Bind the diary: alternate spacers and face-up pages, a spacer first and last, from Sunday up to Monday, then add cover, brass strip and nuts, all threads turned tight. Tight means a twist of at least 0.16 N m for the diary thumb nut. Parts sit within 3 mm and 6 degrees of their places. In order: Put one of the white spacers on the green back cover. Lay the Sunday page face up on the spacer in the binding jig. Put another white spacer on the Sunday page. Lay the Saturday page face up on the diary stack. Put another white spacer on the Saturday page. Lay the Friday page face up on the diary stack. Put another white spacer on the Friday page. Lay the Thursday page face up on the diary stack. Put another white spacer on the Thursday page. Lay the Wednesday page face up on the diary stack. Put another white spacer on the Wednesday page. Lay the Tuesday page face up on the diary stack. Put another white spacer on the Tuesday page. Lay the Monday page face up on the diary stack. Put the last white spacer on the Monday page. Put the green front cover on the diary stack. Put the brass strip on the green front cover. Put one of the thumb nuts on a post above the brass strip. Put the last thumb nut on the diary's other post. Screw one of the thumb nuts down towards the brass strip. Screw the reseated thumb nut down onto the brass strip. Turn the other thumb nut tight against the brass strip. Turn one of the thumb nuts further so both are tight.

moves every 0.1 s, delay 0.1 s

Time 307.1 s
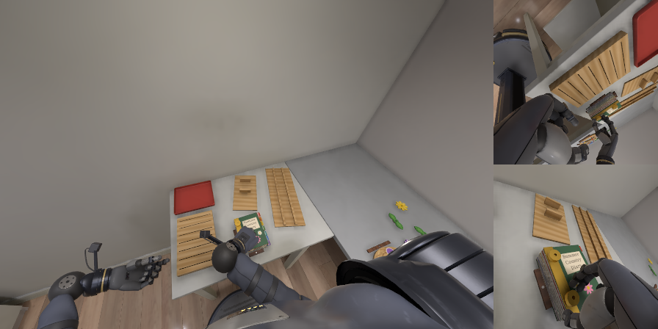C547 R498674304500600500555499583036t515522624i524572626m506573625r490540566l479539558e553633240 L431654285593483531484401494019t515477624i515429625m507457574r490460566l479461559e415625195

R500494500499488500500
R501492500499477500500
R501492500500466500500e542498516
R501494500500458500500e553495524
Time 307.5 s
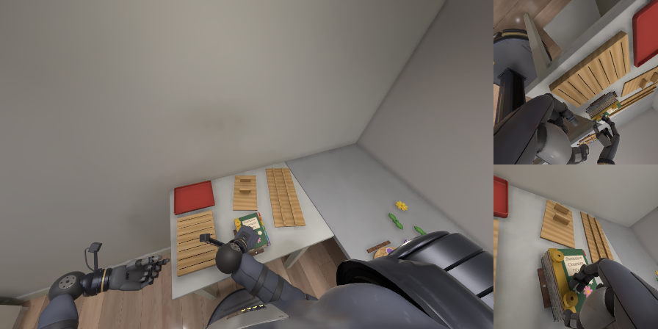C547 R499672304501600500539500592036t515522624i524572626m506573625r490540566l478539559e559634242 L431654285593483531484402494019t515477624i515429625m507457574r490460566l479461559e416625195

R501496501500453500500e556490531
R500499501499452501500e555485538
R499500500499452501500
R500500500499452501500
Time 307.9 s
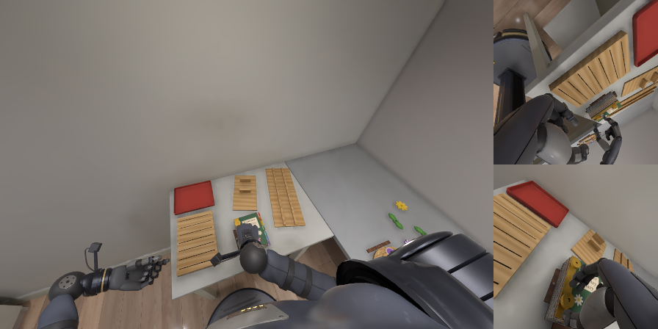C547 R498670304501600500474500597036t515522624i524572626m506573625r490540566l478539559e581630255 L431654285593483531484401494019t515477624i515429625m507457574r490460566l479461559e415625195

R500500500500452501500
R500499501500452501500
R500500501499452500500
R500500501499452500500
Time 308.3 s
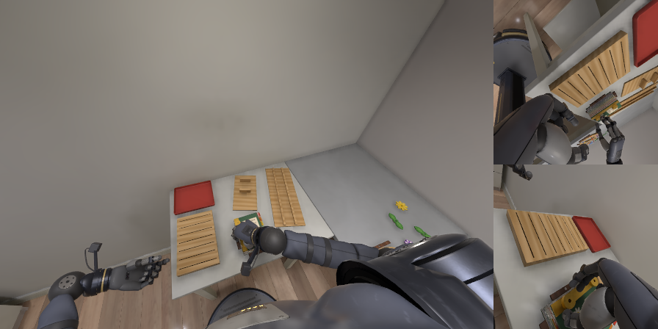C547 R498670304501600501417500556036t515522624i524572626m506573625r490540566l478539559e597618276 L431654285593483531484401494019t515477624i515429625m507457574r490460566l479461559e415625195

R500500502499452500500
R501499502499452500500
R500499502498452500500
R499500502498452501500
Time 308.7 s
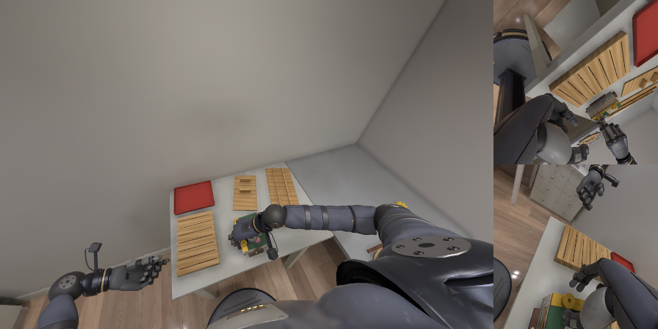C547 R499670304501600501401502489036t515522624i524572626m506573625r490540566l478539559e598604299 L431654285593483531484401494019t515477624i515429625m507457574r490460566l479461559e415625195

R499499501499452501500
R499499500499451500500
R499499500499451500500
R499500501499451500500
